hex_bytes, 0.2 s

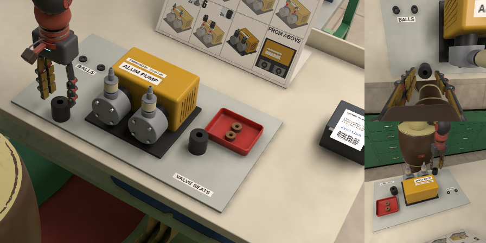R -203 996 1031, 0 100 -1, 86 -1 -51, 56. Camera 1880, 6 72 69, 100 -9 0

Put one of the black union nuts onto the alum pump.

7FF7FD8B7800800800943
